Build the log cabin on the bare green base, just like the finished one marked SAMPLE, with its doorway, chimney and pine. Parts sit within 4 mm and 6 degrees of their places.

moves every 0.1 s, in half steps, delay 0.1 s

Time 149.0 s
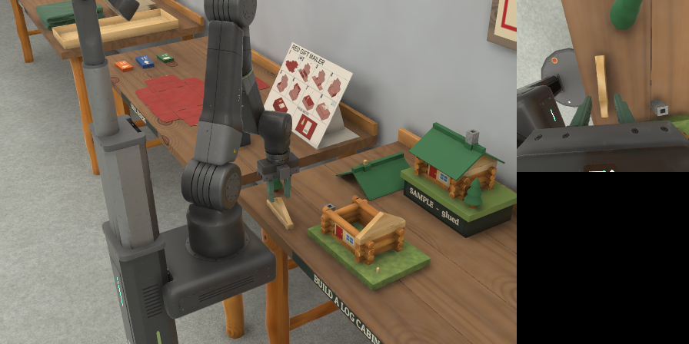C530 R509748628500600500593500538039e485601615

R501520498
hold
hold
R498500499
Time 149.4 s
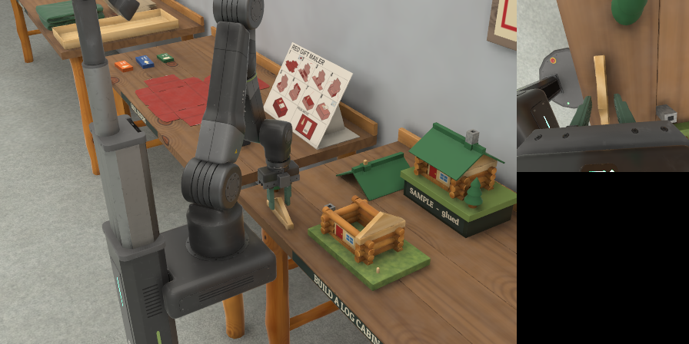C530 R509754628500600500593500538039e488605622

hold
R500500500500502500461
hold
R501498498500500500500
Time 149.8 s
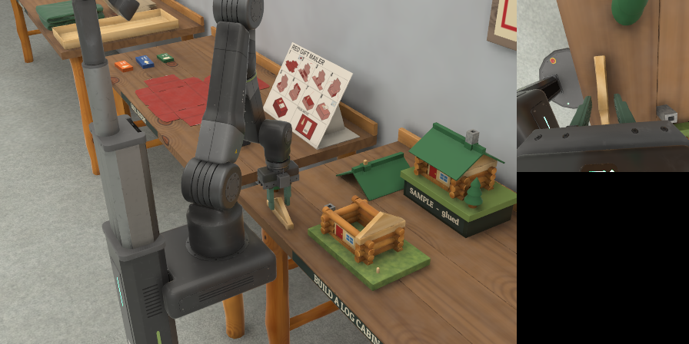C530 R509754628500600500593500537039e488605622

hold
hold
hold
R501498498
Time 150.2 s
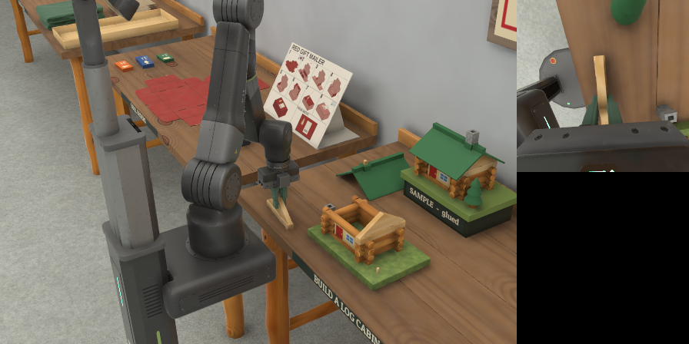C530 R509753628500600500593500537013e488605622

R504488496500506500500
R512472493500512500500
R529450483500528500500
R546428474500544500500
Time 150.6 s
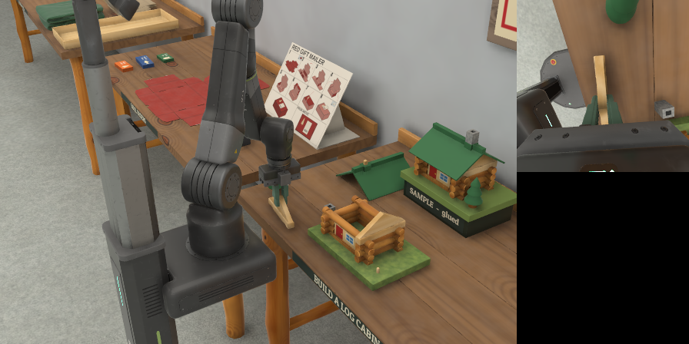C530 R511751627500600500594500533013e487603618

R565418463500560500500
R579416459500572500500
R585428455498578499500
R585446455498580499500
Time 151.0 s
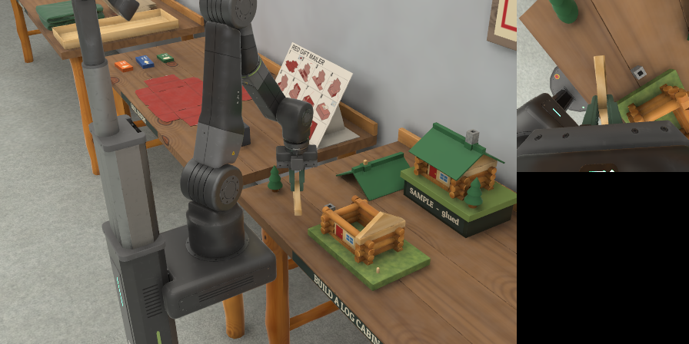C530 R524734620500600501600500490013e483596596

R587472456498580499500
R585490455498580499500
R576498459498570499500
R563500467498558499500
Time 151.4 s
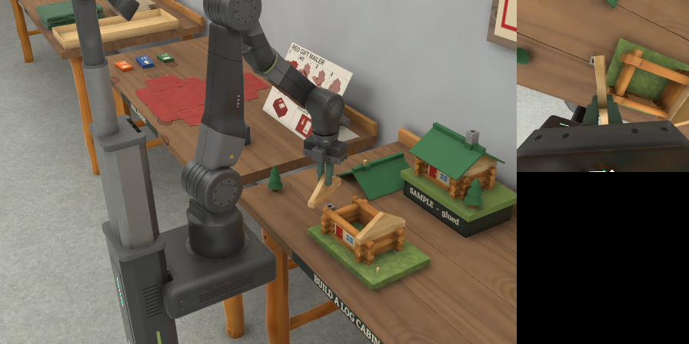C530 R543726610500600501576501435013e487596592

R543508477498542499500
R527514486498526499500
hold
R503502499501502498500
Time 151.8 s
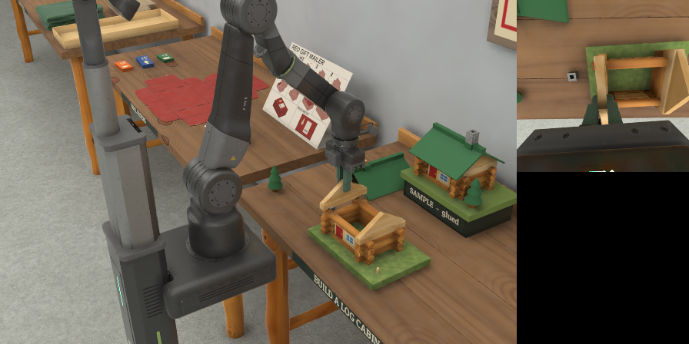C530 R553728605500600500550500414013e495598593

hold
R498500499500500500500
hold
R500504500
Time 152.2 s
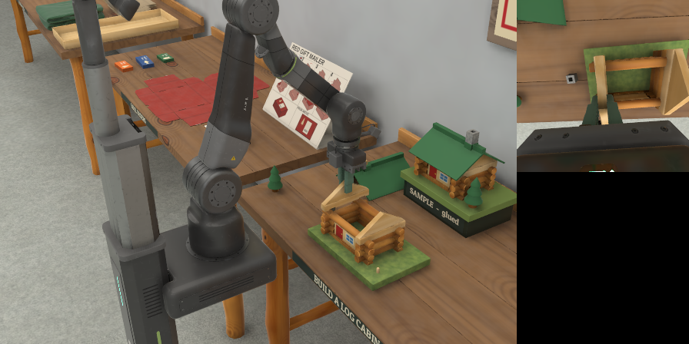C530 R553728605501600500550500413013e496598593

R500510500500502500500
R500514500
R500516500
R498516499
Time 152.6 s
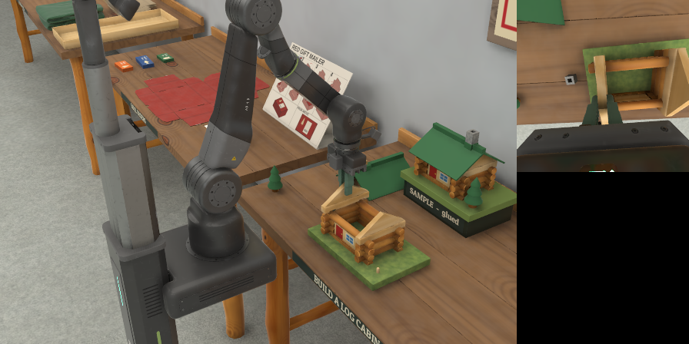C530 R554730605500600500549500413013e497599594

R498512499
hold
R498500499
hold
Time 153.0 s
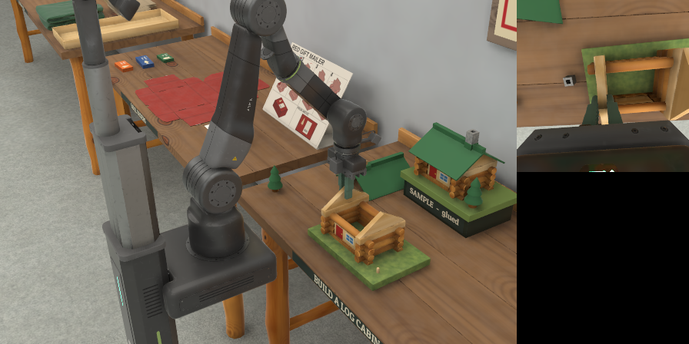C530 R554733605500600500549500413013e500600595

hold
R498500499500500500523
hold
hold
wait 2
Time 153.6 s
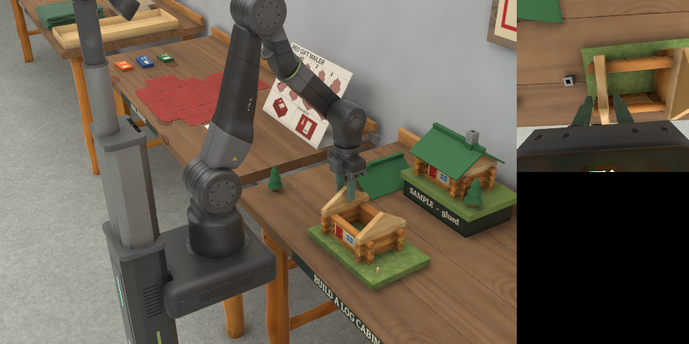C530 R554733605500600500549500413036e500600595

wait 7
R497488501501500498503
R497474501
R498458499500500500500
R500450500
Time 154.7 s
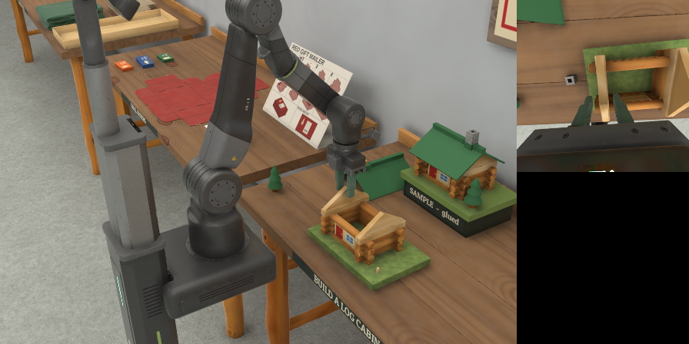C530 R553729605501600500549500413038e497599594

R505458512
R512472526
R523490547
R535502569
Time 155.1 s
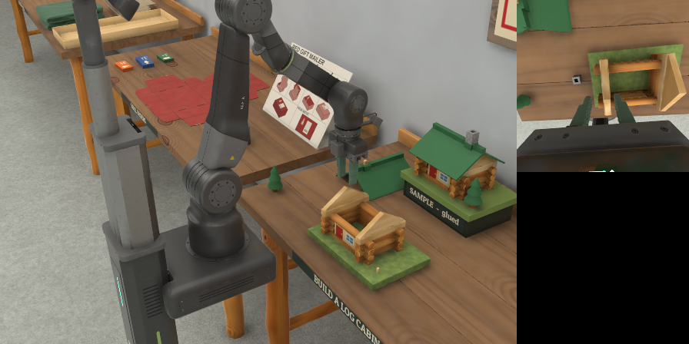C530 R556721609501600500549500413039e492597592

R546514587500502500500
R551522599
R552530606
R554534607502502501500
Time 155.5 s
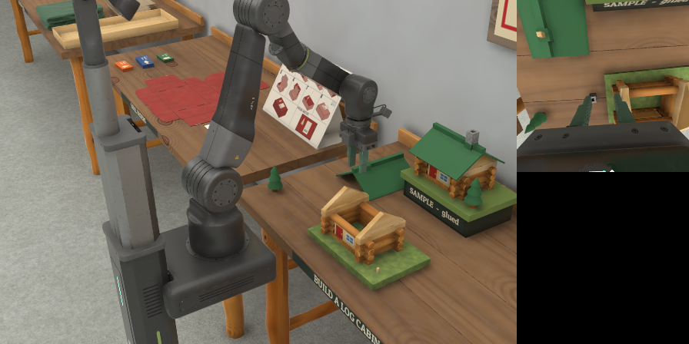C530 R566725629500600499548499412039e501602602

R554536607
R554536607
R553532604501502498500
R552528602
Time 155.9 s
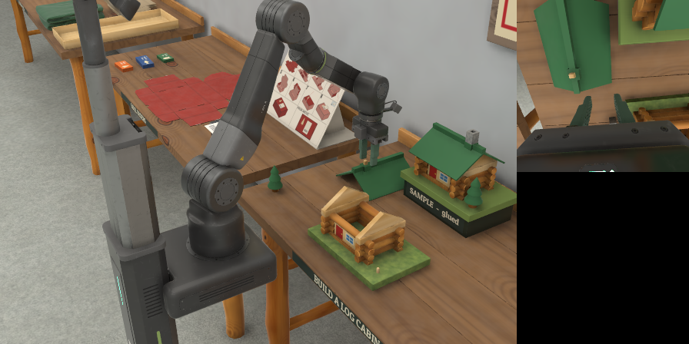C530 R578733653500600499547500412039e514613618

R545522589
R538516572
R527510549503502499500
R514506529
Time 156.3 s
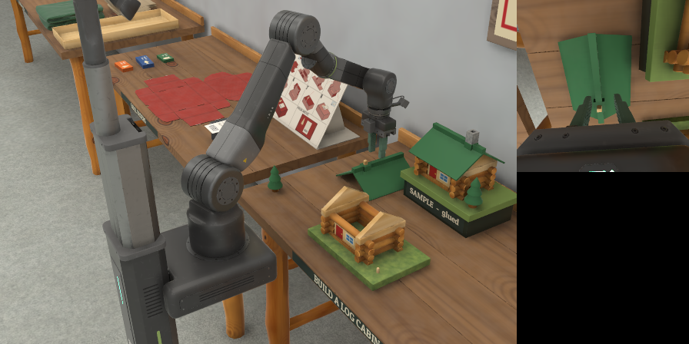C530 R588738671500600499546499411039e522625631

R505500512
hold
hold
R501498498500500500500
hold
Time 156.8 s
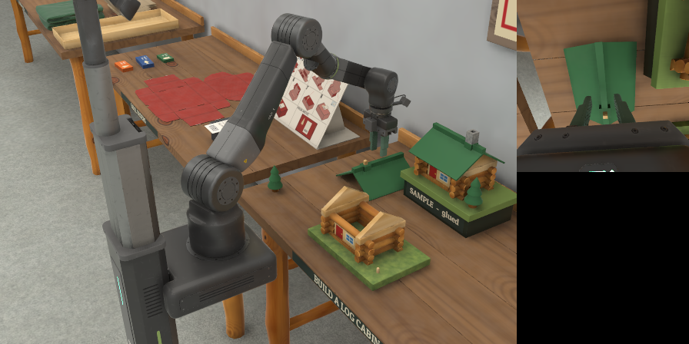C530 R589738674500600500546500411039e523628633

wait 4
R499498497
hold
hold
hold
R499510497
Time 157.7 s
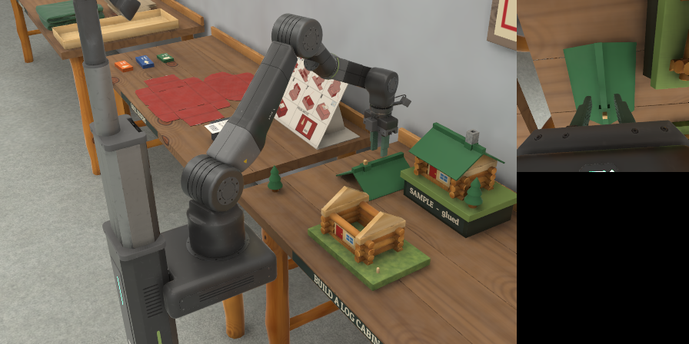C530 R589738674500600500546500411039e524628633

R499524497
R498536499
R498540499
R499530497
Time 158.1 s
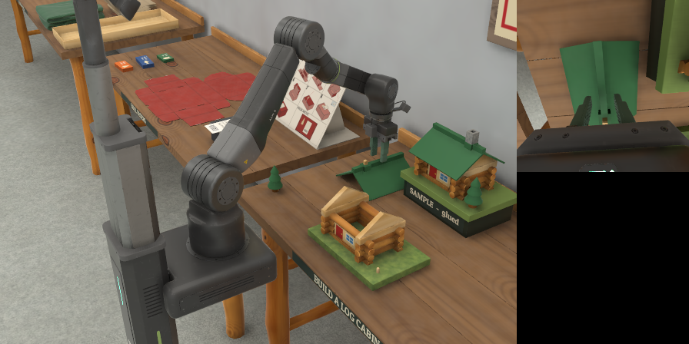C530 R589743674500600500546500411039e525630634

R497518496
hold
hold
hold
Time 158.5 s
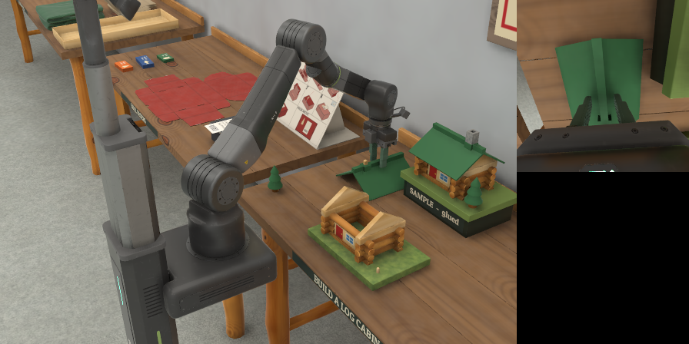C530 R589748674500600500546500411039e526632636

R499498497500500500461
hold
hold
hold
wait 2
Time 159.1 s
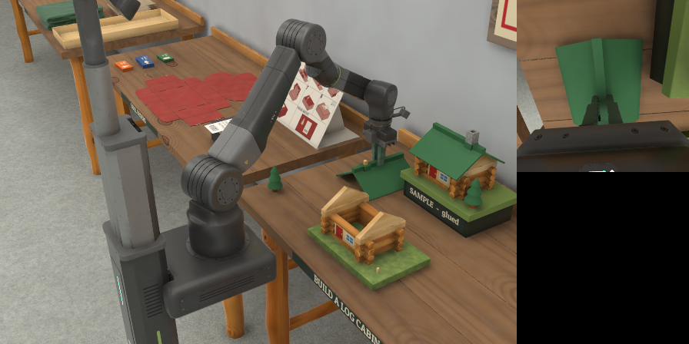C530 R589748674500600500546500411013e526632636

R498492499
R498480499
R500460500
R499436497
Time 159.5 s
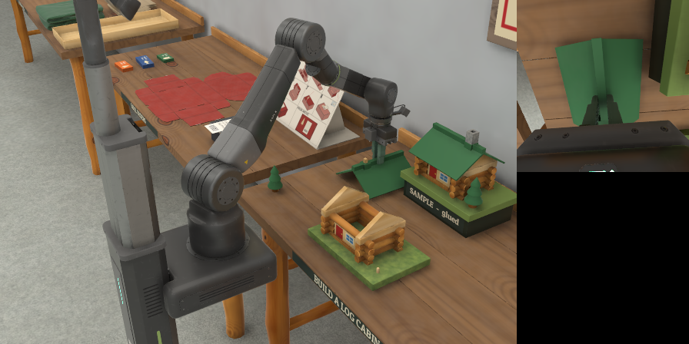C530 R589745674500600500546500411013e526631635

R497418496
R496410494500498500500
R492410485500492500500
R485412472500484500500
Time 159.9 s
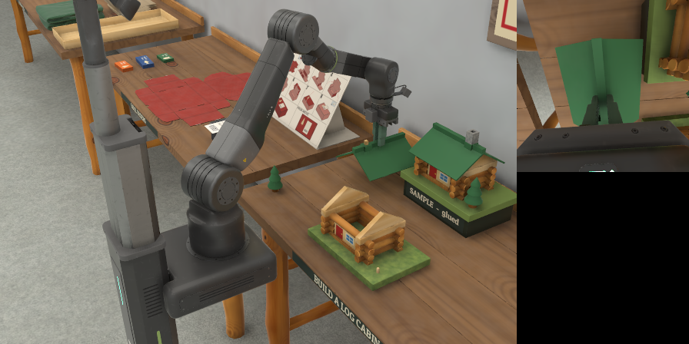C530 R589730674500600500546500411013e521624631

R474422454500474500500
R464436438500464500500
R456458418500454500500
R450480402499446502500
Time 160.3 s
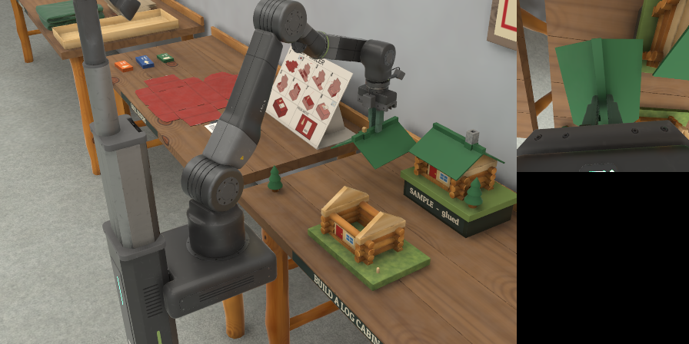C530 R584713664501600500563500422013e513613620

R447494391499440502500
R448498385498438499500
R451498382498436499500
R457496380500436500500
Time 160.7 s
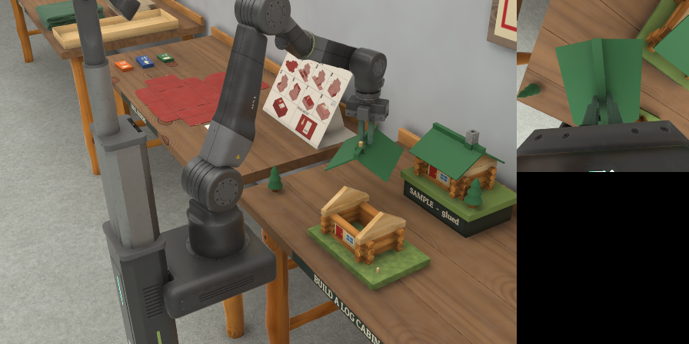C530 R571711638501600500593499462013e502603606

R464498379500436500500
R467498377498436499500
R476500381497438501500
R485504390497444501500
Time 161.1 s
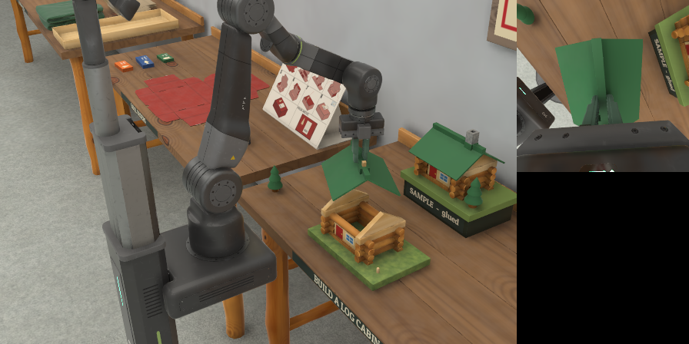C530 R563711611500600501599499511013e493597592

R493514405498452499500
R498526423498462499500
R503528444498472499500
R504520464498482499500
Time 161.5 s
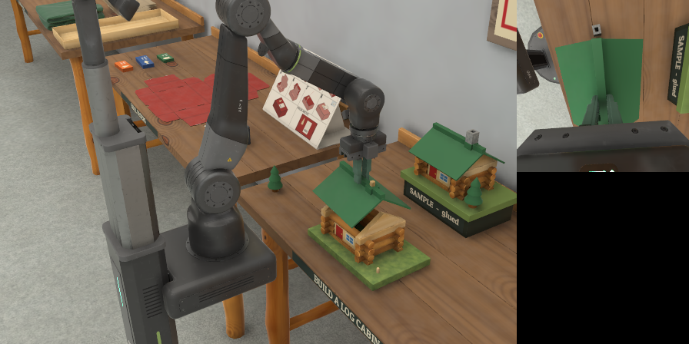C530 R562715592500600500590500543013e491596586

R502510483500490500500
R499502493
hold
hold
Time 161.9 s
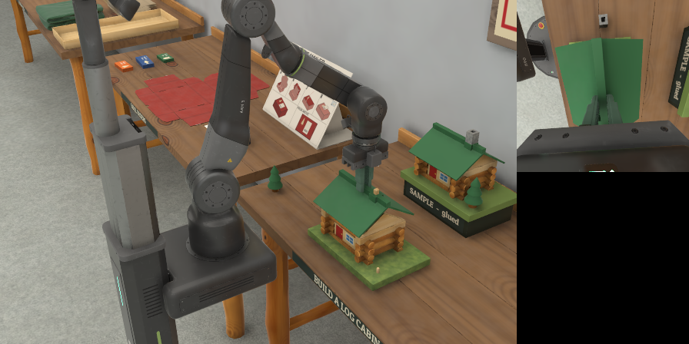C530 R563717588500600501587500549013e494597585

R499498502
hold
hold
R499500502
R498500504
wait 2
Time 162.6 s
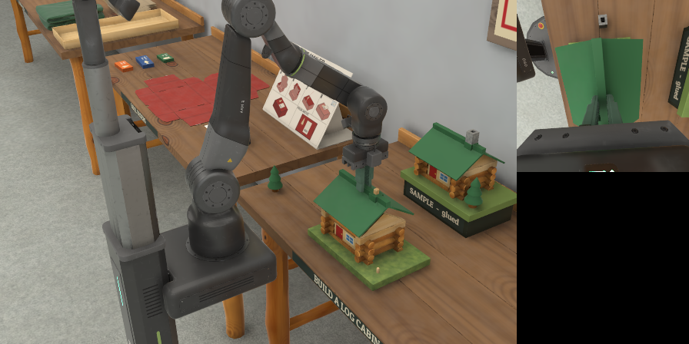C530 R563718589500600500587500549013e494597586

hold
R500504500
R501510498
R499516497
R498518499
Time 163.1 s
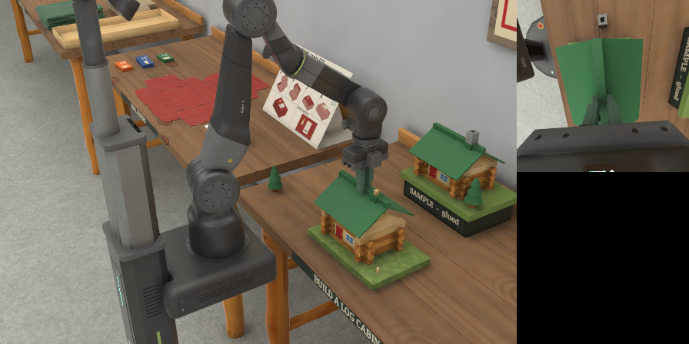C530 R563719589500600500587500549013e495597586

R498518499
R500518500
R499514502
R497508501
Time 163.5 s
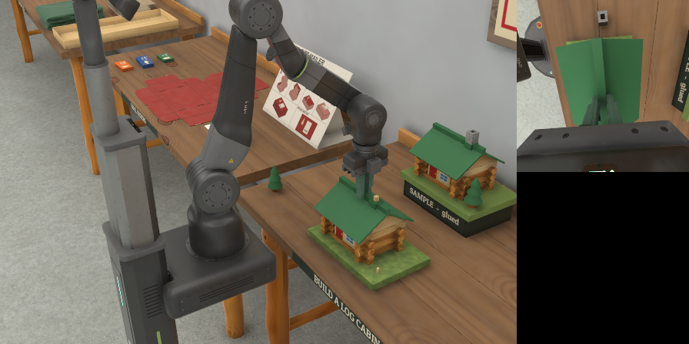C530 R563723589500600500587500549013e499598587

hold
hold
hold
R500502500500500500523
hold
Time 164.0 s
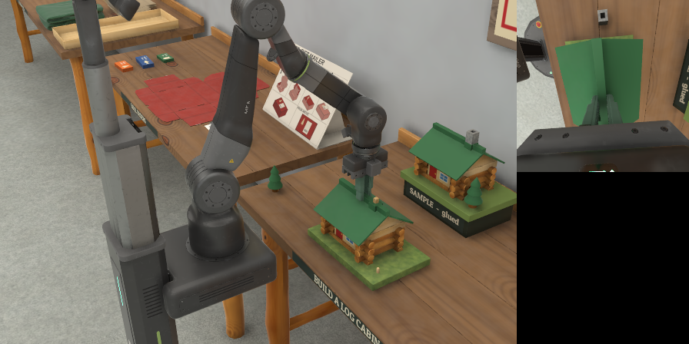C530 R563724589500600500587500549013e499598587

hold
hold
hold
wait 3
R497488501500500500508
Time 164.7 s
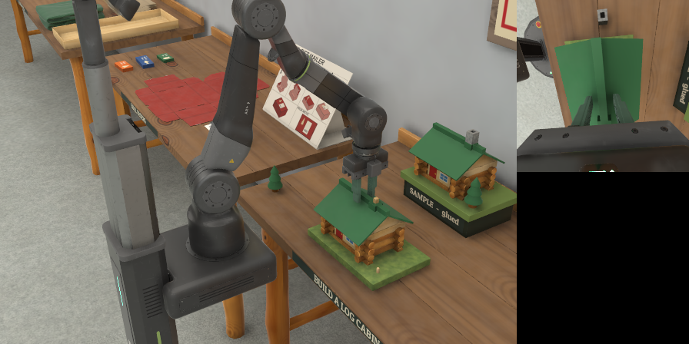C530 R563725589500600500587500549036e500599587

R497478501
R497468501
R497464505500506500500
R489474522500524500500
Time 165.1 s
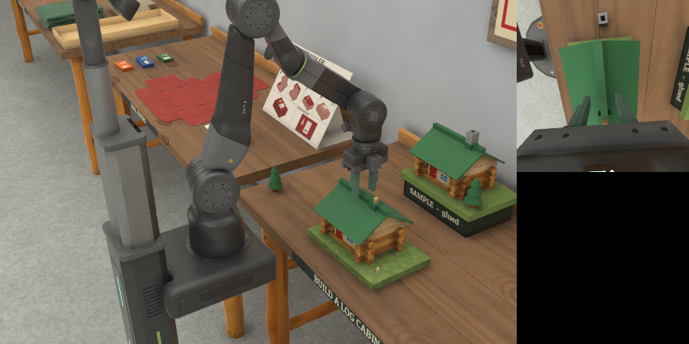C530 R563719589500600500588500548044e496597586

R480488539500546500500
R472496562500572500500
R463498580500592500500
R459500587500602500500
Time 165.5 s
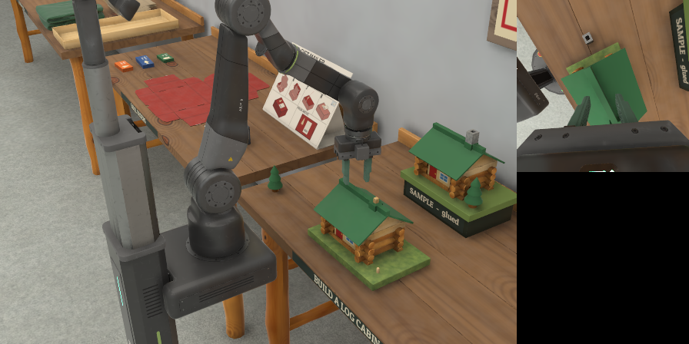C530 R558717600500600500600500507044e491596588

R459500587500604500500
R459502587502602501500
R462506582502598501500
R471520564502578501500
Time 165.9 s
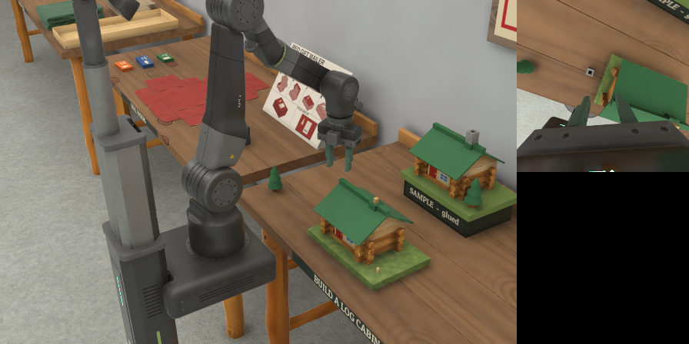C530 R549717619500600499576499435044e487596592

R480538546503554499500
R488558523502528501500
R495570506502510501500
R500568500
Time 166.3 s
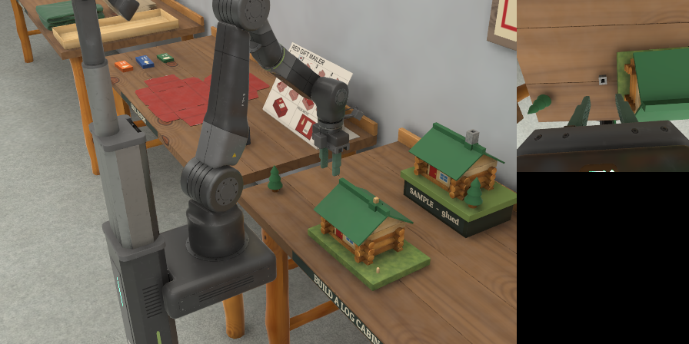C530 R546727627500600500550500413044e491598599

R501554498
R499536497
R498520499
R498508499
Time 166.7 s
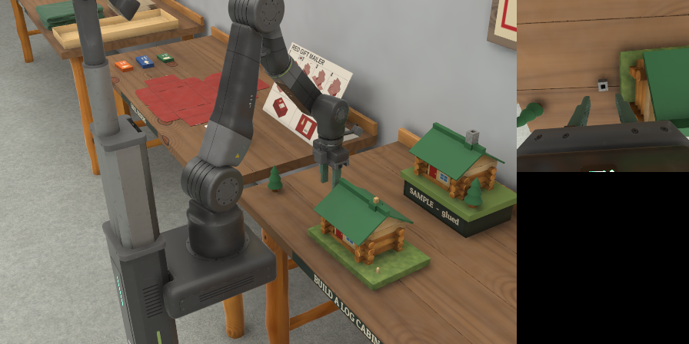C530 R546738627500600500549500413044e499602607

R498502499
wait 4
R499498497
hold
hold
hold
R499508497
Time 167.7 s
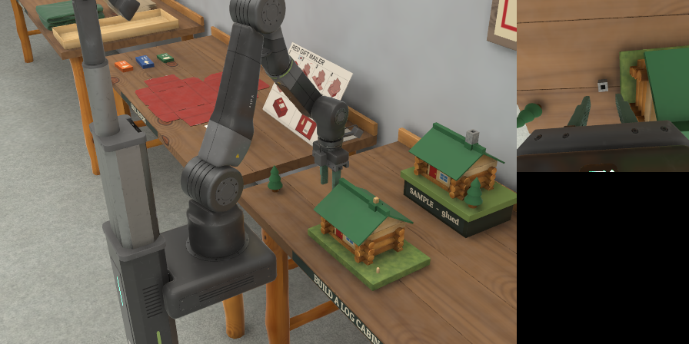C530 R546739627500600500549500413044e499602607

R499520497
R498542499
R498560499
R500564500
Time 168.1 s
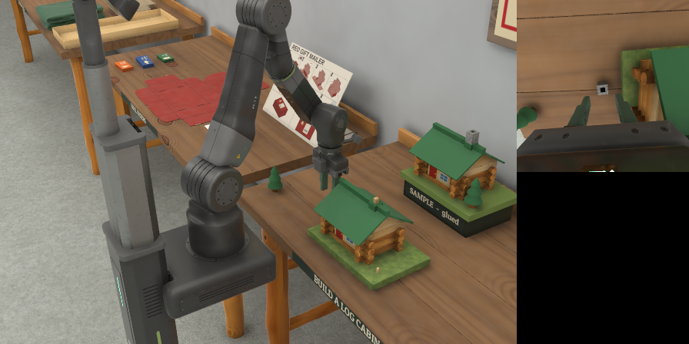C530 R546744627500600500549500413044e503605610

R500558500
R498548499
R498538499
R499524497
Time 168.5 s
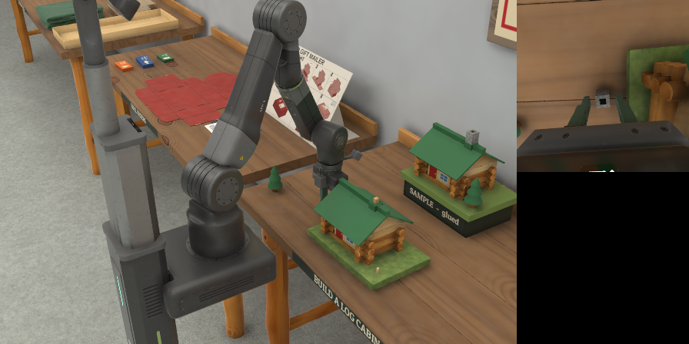C530 R546758627500600500549500413044e512612619

R499514497
hold
R498500499
hold
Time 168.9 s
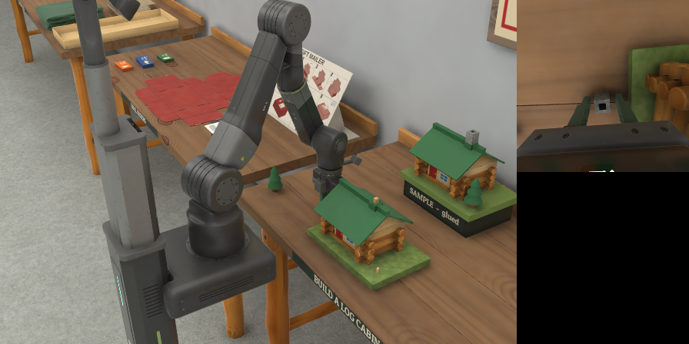C530 R546761627500600500549500413044e515615621

hold
R498498499500500500460
R498498499500500500460
R498500499500500500460
hold
R499498497500500500460
hold
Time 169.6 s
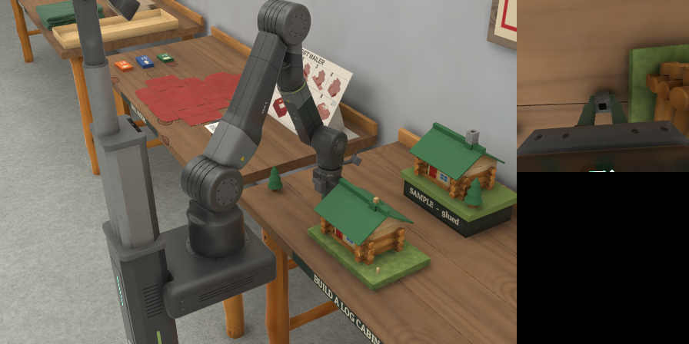C530 R546761627500600500549500413023e515615621

hold
R500500500
R500492500
R498476499
R498452499
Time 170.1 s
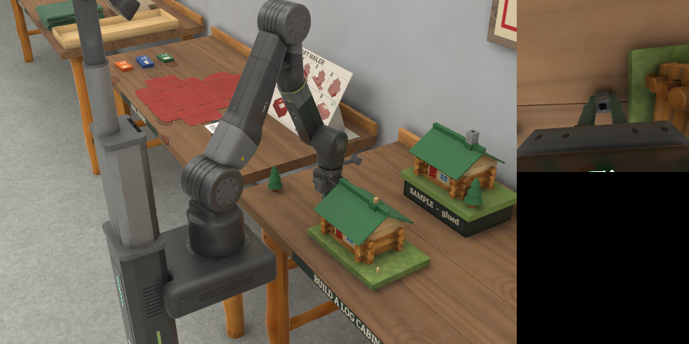C530 R546760627500600500549500413023e515615621

R498424499
R499408497
R499402497
R503400490500508500500
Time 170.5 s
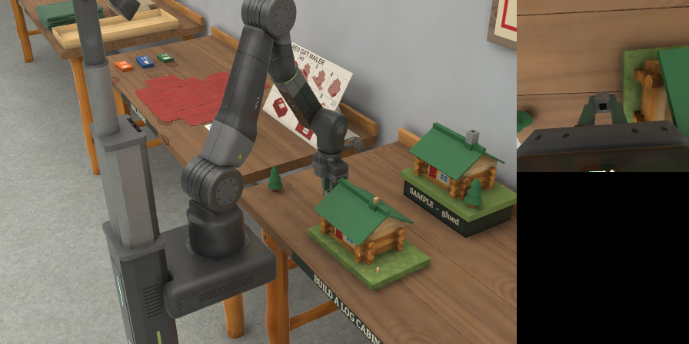C530 R546745627500600500549500413023e504605611

R510400476500522500500
R519404458500538500500
R528408440499554502500
R535424426499568502500
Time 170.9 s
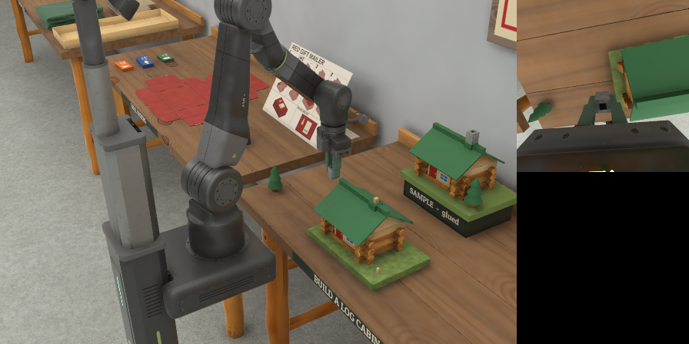C530 R548723622500600501535500406023e490597596

R539450417498576499500
R540474415498578499500
R540492415498580499500
R541500413498580499500
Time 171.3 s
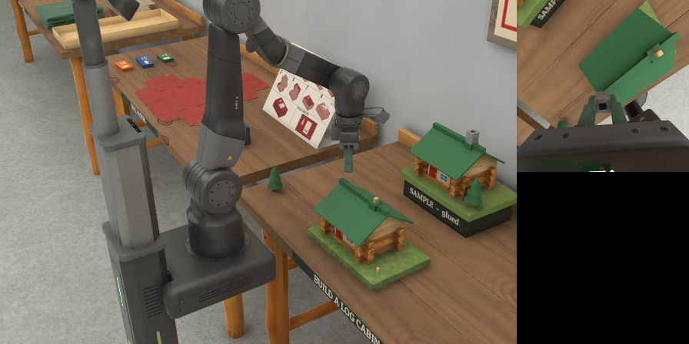C530 R556711605500600501481501402023e486595587

R541502413500578500500
R537502420500574500500
R532504431497564501500
R524506447497548501500
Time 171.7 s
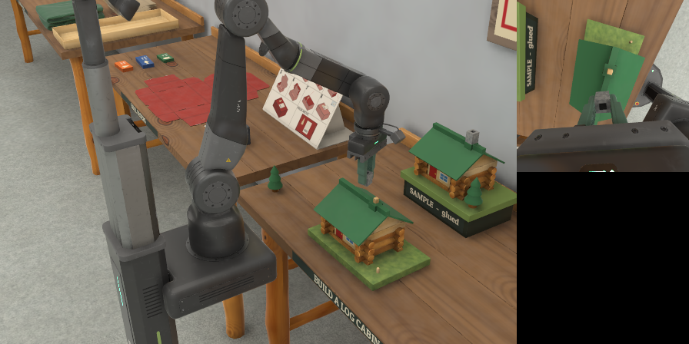C530 R565711586500600501429501429023e491596584

R515512465498532499500
R509512482499518497500
hold
hold
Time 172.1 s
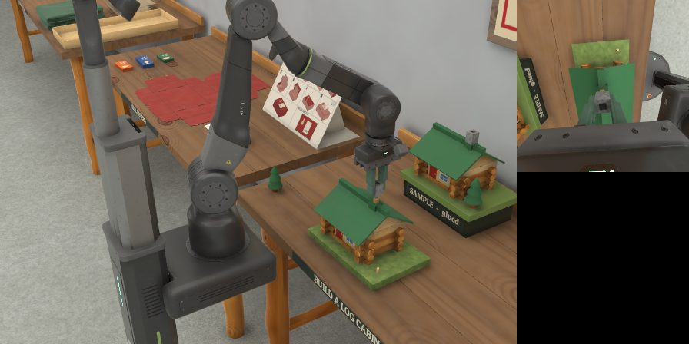C530 R569713578500600500414500450023e496597582

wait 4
R499500502
hold
hold
hold
R497504501
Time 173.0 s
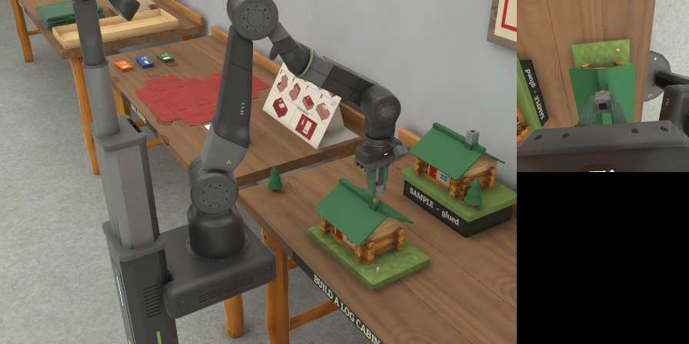C530 R569713578501600500413500451023e496597583

R497512501
R497516501
R498516499
R498516499
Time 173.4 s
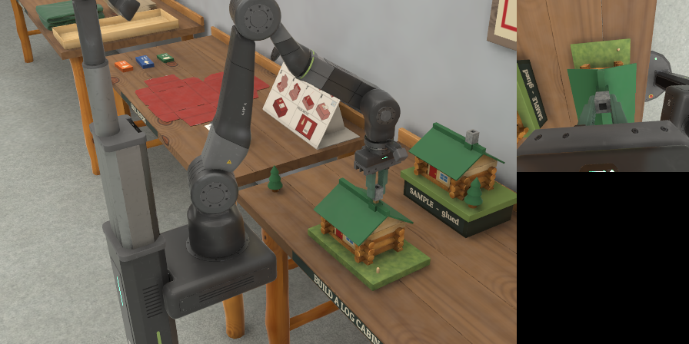C530 R569716578500600500413500451023e498598583

R499514502
R499510502
R498506499
R498502499
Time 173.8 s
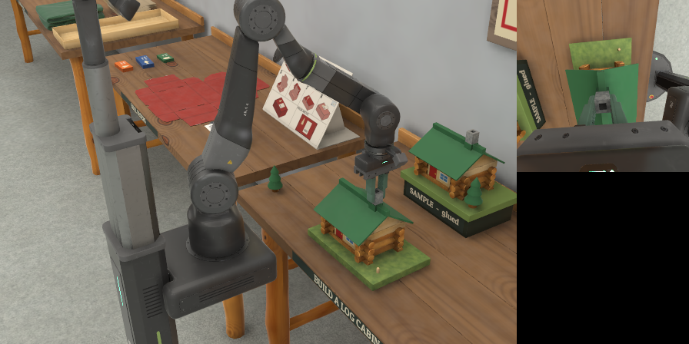C530 R569719578500600500413500451023e500598583

hold
hold
R497500501500500500523
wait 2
R500500500
